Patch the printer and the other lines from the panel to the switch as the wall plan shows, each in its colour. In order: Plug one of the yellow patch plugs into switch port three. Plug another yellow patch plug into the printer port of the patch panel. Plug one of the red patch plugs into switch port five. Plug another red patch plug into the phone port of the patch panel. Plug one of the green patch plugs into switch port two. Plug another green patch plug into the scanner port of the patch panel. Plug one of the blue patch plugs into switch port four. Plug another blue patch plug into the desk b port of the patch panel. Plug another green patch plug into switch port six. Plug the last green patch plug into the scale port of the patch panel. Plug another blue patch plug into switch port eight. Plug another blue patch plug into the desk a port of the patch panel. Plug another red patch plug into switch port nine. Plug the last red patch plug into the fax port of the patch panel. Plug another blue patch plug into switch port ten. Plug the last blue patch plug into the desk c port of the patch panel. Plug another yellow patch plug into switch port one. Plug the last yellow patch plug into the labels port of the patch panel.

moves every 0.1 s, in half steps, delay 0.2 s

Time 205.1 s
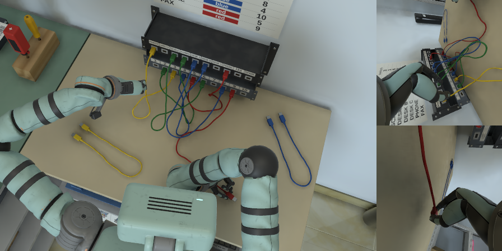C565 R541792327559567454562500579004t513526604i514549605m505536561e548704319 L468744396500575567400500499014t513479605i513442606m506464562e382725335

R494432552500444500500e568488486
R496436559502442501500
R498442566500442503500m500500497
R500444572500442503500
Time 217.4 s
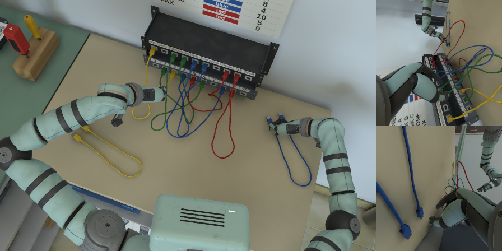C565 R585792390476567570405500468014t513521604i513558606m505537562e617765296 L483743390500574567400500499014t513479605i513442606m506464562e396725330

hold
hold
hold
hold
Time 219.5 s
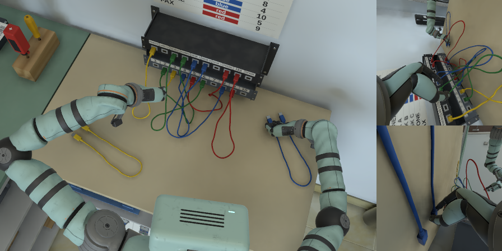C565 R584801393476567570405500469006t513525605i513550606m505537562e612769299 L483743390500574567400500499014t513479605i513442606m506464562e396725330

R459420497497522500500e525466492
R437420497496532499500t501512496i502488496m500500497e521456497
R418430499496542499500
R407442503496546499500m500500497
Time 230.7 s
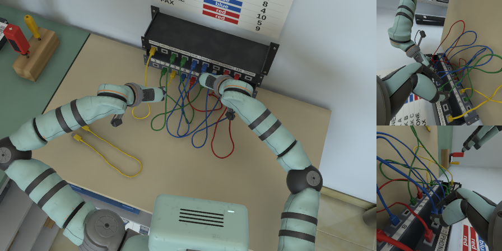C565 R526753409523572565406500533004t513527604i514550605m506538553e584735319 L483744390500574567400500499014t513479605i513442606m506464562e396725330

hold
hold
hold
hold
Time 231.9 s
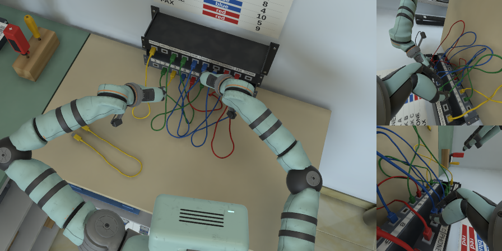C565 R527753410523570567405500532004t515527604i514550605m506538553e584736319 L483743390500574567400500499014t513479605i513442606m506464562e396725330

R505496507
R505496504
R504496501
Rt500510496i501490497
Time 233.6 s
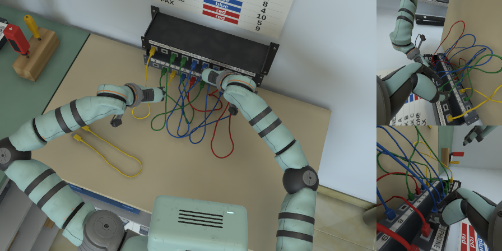C565 R528752413523570567405500532002t515529603i514550605m506538553e582736320 L482743390500574567400500499014t513479605i513442606m506464562e396725330

R513500513
R516500516
R517500517t500526488
R516502518
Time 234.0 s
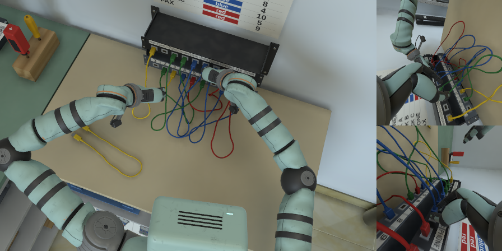C565 R528752414522571567405500531002t516529603i514550605m506538553e581736320 L482743390500574567400501499014t513479605i513442606m506464562e397725330

Rt499526487
hold
hold
hold
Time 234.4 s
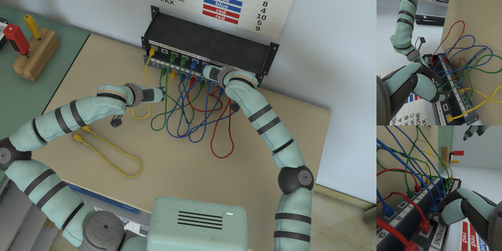C565 R529752416522571567405500531002t517529603i514550605m506538553e579736320 L482743390500574567400500499014t513479605i513442606m506464562e397725331

R506502505t499521491i504477489 L492502491500492500500
R502502501t500507498i501492498 L477508481499484502500
R500500497t500499500i500501500 L457518477497474500500
R499500494i500502500 L435528478497464500500
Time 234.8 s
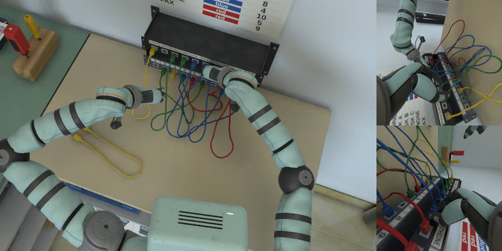C565 R529752416523570567405500531003t517529603i513550605m506538553e579736320 L481744389497574567400500495014t513479605i513442606m506464562e396725329

R498500490t500499500i500502500 L417536478497458500500
R496496483t500499500i500502500 L407544480497458500500
R493484474t500496500i500505500m500500501 L403552485497460500500
R493474468t498495500m500501503e514484496 L404556491497460500500
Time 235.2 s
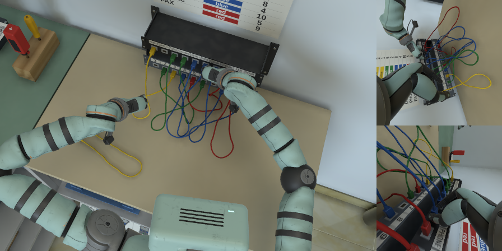C565 R529753415523570567405500532007t517526604i514552605m506538553e580736320 L464752385479576562405500467014t513479605i513442606m506464562e390718315

R493470468t496495500i499504500m500500505e516480493 L409560494498462499500
R494470469t496498500m500500505 L412564497497462497500
R498470465499502502500m500500504 L418572499496462499500
R508464452496506502500m500500502 L423578502497462500500
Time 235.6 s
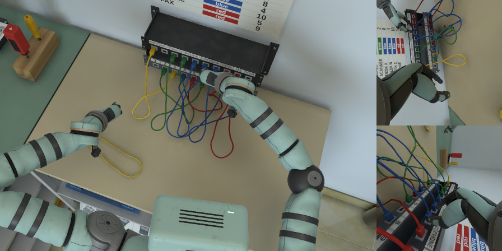C565 R526748409523570568405500532014t515521604i513557605m506538557e584732319 L443766383463577552419501441014t513479605i513442606m506464562e388710300

R523456431496510502500m500500502 L438582500499464502500
R543452411496512502500 L454580499500470500500
R566464407496514502500 L473564498500480500500
R584478411496514502500m500500501 L487546500500490500500
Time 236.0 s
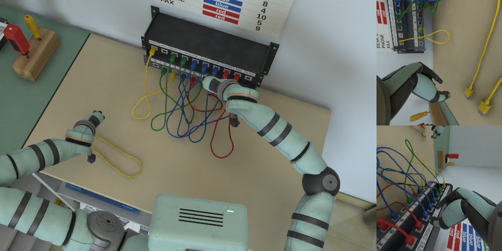C565 R530740396526571565407500537014t513521604i513558605m506538560e592727316 L426784383451579538438500421014t513479605i513442606m506464562e388711301

R594492417496512499500 L497522500500496500500
R601498422496512499500 L500504497
R602504426497512500500m500499501
R604508430497514500500
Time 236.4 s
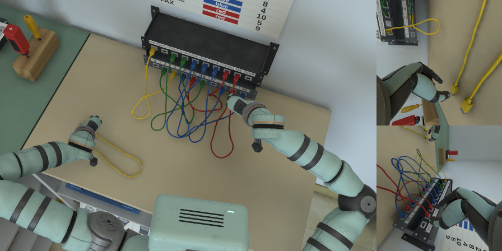C565 R548736377532572561411500546014t513521604i513558605m506538561e611723303 L423793383449579534444500417014t513479605i513442606m506464562e387715307

R606512435496514502500
R608516439497514500500m500499501
R605518442497514500500
R599518447497514500500
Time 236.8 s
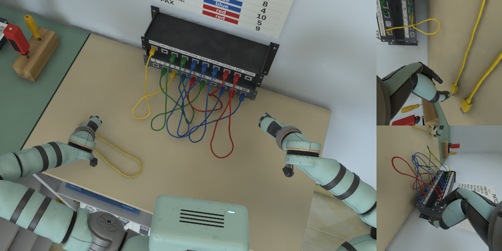C565 R568738364536573558416499554014t513521604i513558605m506537562e628724284 L423793383449579534444500417014t513479605i513442606m506464562e387715307

R577514457497512500500
R551508472497510500500
R526502488
R508500496498502499500
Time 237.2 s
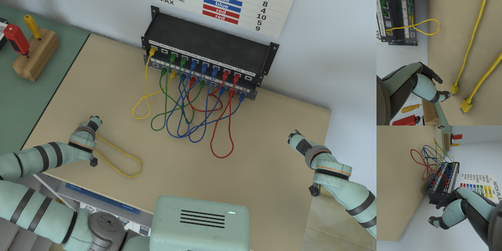C565 R590743352541574553422499562013t513521604i513558605m506536562e637725263 L423793383449579535444500417014t513479605i513442606m506464562e387715307

hold
hold
hold
hold
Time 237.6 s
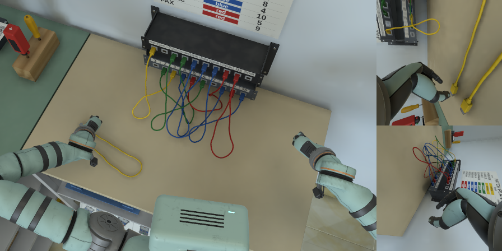C565 R592743352543574552423500564013t513521604i513558605m506536562e637725260 L423793383449579534444500417014t513479605i513442606m506464562e387716307

R498496496
L498498499
hold
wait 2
L496508502
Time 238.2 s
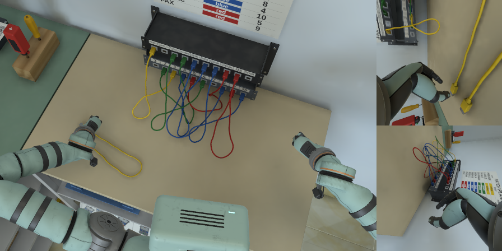C565 R592743351543574552423500563013t513521604i513558605m506536562e637724260 L423793383449579534444500417014t513479605i513442606m506464562e387716307

L493522505
R498498499 L492528506
L492526504t500496500i500504500
L494520501t500494500i500506500
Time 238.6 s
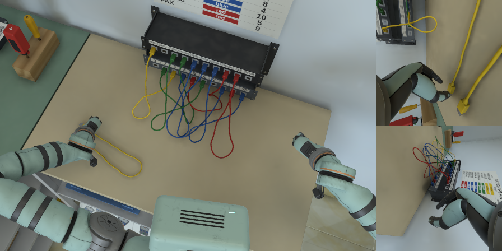C565 R592743351543574552423500563013t513521604i513558605m506536562e637724260 L422797384449579535444500417014t513479605i513442606m506464562e387717308

L500512497i500506500
L501504498t500495500i501506500
L501500498t500495500i501505500
L500498497t500498499i500503499
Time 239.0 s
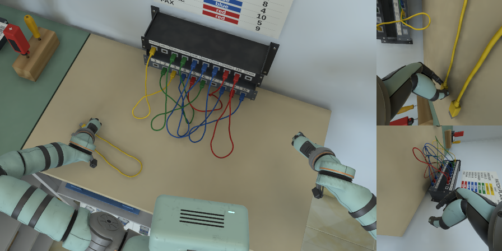C565 R592743351543574552423500563013t513521604i513558605m506536562e637724260 L421801385449579534444500417006t513474605i513448606m506464562e387720311

L498494496t501494498i501506498
L499478486t501490497i502510496m500500497
L501454477500502500500t501492497i501508497
L513430472500516500500t500495498i500505498
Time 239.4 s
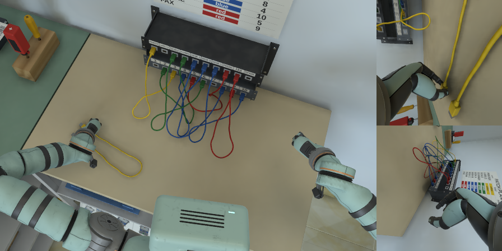C565 R592743352543574552423500563013t513521604i513558605m506536562e637724260 L421800384449579534444500417004t513473605i513450606m506464562e387720311

L526416472498530499500t501494498i501506498m500500497e504450436
L540422486497542497500t501492498i501507498
L553434505497552497500t501491498i501509498m500500497
L565446525497556497500t501490497i502510497m500500497
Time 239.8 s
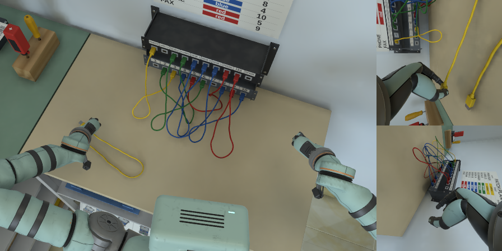C565 R592743351543574552423500563013t513521604i513558605m506536562e637724260 L424788379453579540435500424004t513473604i513450605m506463559e388710300

L572454539497556497500t501489497i502511496
L570464545498550499500t501488496i502512495m500500498e525488552
L564474545500542497500m500499498e491540555
L560480547501540496500
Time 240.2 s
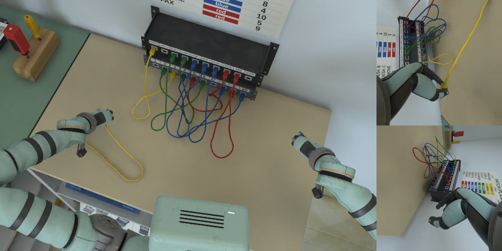C565 R592743352543574552423500564013t513521604i513558605m506536562e637724260 L440775386475581553408498460004t513473604i514450605m506463555e392702300

L568484559500546497500i502511496
L577492574498550499500
L575502585497552497500
L571510590498550499500
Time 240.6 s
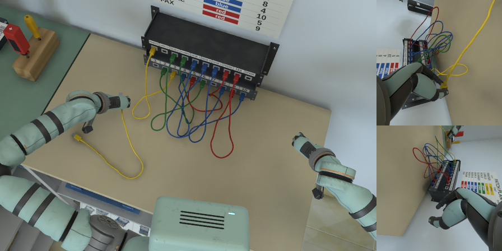C565 R592743351543574552423500563013t513521604i513558605m506536562e637724260 L456771398495582557400499493004t513473604i513450605m506462553e389720315

L565516588500540500500
L555520581500528503500
L539518563500518503500
L523514545502508501500
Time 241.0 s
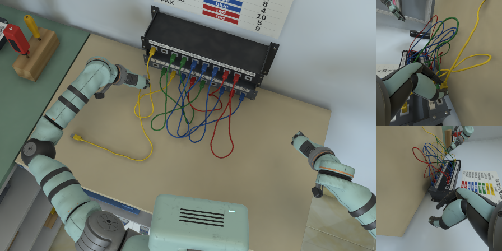C565 R592743352543574552423500564013t513521604i513558605m506536562e637724260 L471775419516583553404501527004t513472604i513450605m506462553e403749340

L508508522
hold
Lt500491498i501510497
L497498497502498501500t500494498i501506498
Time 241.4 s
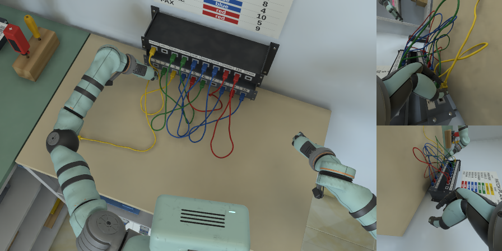C565 R592743351543574552423500563013t513521604i513558605m506536562e637724259 L476778427519583552406501534004t513472604i513450605m506462553e417753350

Lt500495499i501505499m500500501
hold
L500496500m500500502
L500496503503500500500i500507498
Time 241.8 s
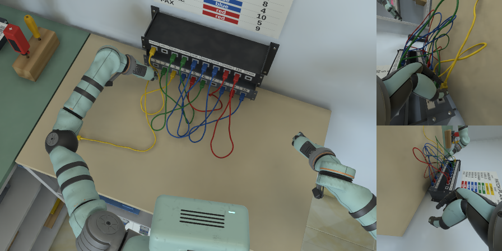C565 R592743351543574552423500564013t513521604i513558605m506536562e637724259 L476778427519583552406500533005t513473604i513449606m506462553e417753349

L501496506
L502496504501498498500
L502496504
L503498505
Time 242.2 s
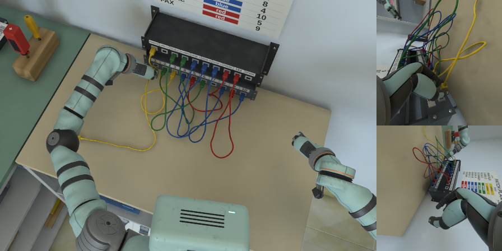C565 R592743351543574552423500563013t513521604i513558605m506536562e637724260 L476778428519582553406500533005t513473604i513450606m506462555e417753350

L503498505
L503496505
L502496507
L502498504t500493498i501507498
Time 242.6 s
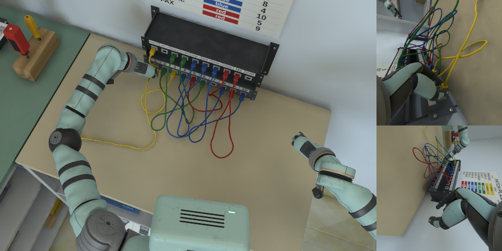C565 R592743351543574552423500563013t513521604i513558605m506536562e637724260 L477778430519582554406500533005t513473604i513450606m506462555e419753350

Lt500492498i501508498
Lt500491497i501509497m500500499
Lt501490497i502511496
L502498501t501486496i503514495
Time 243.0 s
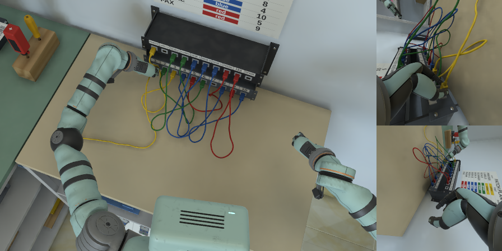C565 R592743351543574552423500563013t513521604i513558605m506536562e637724260 L477778430519582554406500533005t513473604i513450606m506462555e420753351

Lt502478491i504522490
L500498503t502472487i505527485
Lm500500499
L500498503i504527486
L499500507
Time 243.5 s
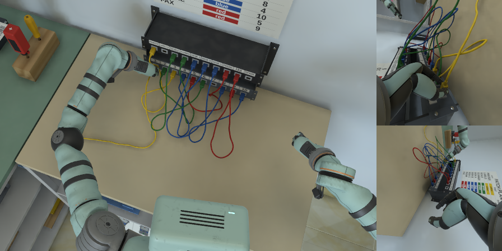C565 R592743351543574552423500563013t513521604i513558605m506536562e637724260 L477778431519582554406500533003t514472604i514451605m506463554e421753351

L501500508t502474488
L501498511t502475489i504526487
L501498514t502476490i504525488
L503500515t502477491i504524489
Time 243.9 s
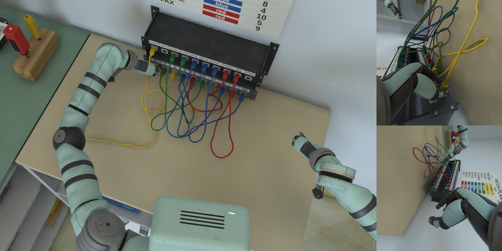C565 R592743351543574552423500563013t513521604i513558605m506536562e637724260 L477778432519582554406500533003t514471604i514450605m506463553e422753352

L503502518
L502502520t500478491i504523489
L503500518i504523490
Lt498481493i504522491
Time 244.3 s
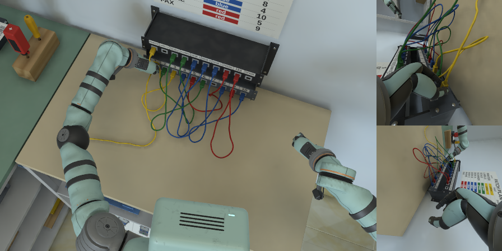C565 R592743351543574552423500563013t513521604i513558605m506536562e637724260 L478777433519582554406500533002t516471604i513450606m506463553e425753353

hold
Li503523490
hold
Lt497482493i503522491
L502502504t496488496i502516494m499500502
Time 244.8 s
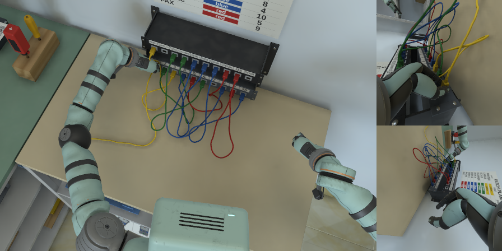C565 R592743351543574552423500563013t513521604i513558605m506536562e637724260 L478777434519582554406500533002t518470604i514449606m506463553e426752354

L503502500t495500499i500503498m499501506
L503502497t495507500i500494499
L498500493t495508500i499493500m500500508e491496498
L497498487t496507500i499492500
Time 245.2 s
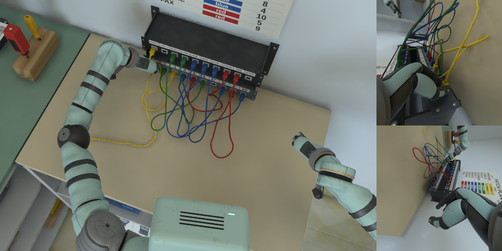C565 R592743351543574552423500563013t513521604i513558605m506536562e637724260 L478778434519582554406500533004t516473604i513449605m505464556e425753353

L496494483t498504500i499493500m500499505
L494482479t500501500m500499504
L493470474i500496500
L492466472i500499500m500501500
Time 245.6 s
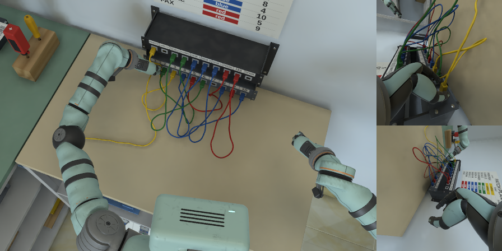C565 R592743352543574552423500563013t513521604i513558605m506536562e637724260 L477777432519582554405500533015t512480604i513442605m505463563e422752352

L492468472i500501500m500500498
L487480463i500503500
L481492448497502500500
L473496423
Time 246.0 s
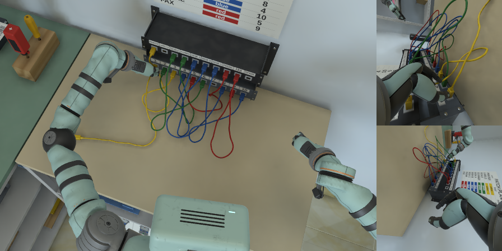C565 R592743351543574552423500563013t513521604i513558605m506536562e637724259 L476771426519582554405500532015t512479604i513440605m505463563e416750349

L465494401499500502500e420472437
L474480393503490500500
L493462398505480497500
L522436420508476496500
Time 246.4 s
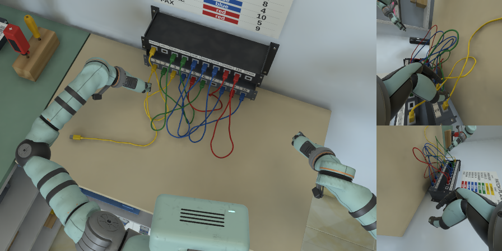C565 R592743352543574552423500563013t513521604i513558605m506536562e637724260 L469770408517582554405499531014t512479604i513442605m505463563e401746338

L547414446508476496500
L558408465508476496500
L554418475510476498500
L540438483508480499500
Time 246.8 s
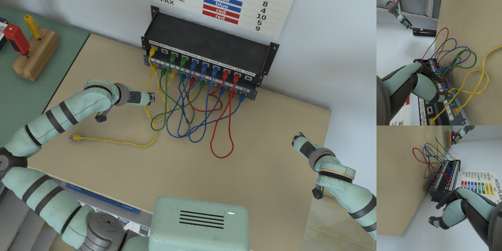C565 R592743351543574552423500564013t513521604i513558605m506536562e637724260 L475755393508578562401500513014t512479604i513442605m505463563e392732327

L523458488506486499500
L512478492
hold
L498498499501500498500
